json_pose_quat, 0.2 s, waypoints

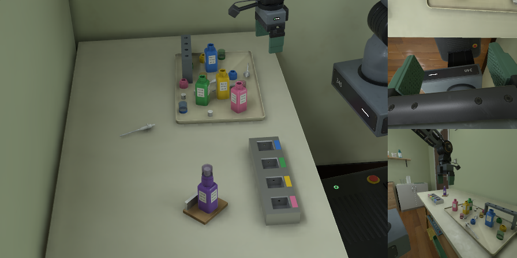R 430 -20 227, 0 0 -100, 0 -100 0, 94. Base. Camera 1027 1480 1082, -20 -79 -58, -96 26 -3
{"arm": {"position": [0.430, -0.020, 0.227], "rotation": [0.000, 1.000, 0.000, 0.000], "gripper": 0.094}, "base": [0.000, 0.000, 0.000]}

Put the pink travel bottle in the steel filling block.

{"arm": {"position": [0.430, -0.020, 0.206]}}
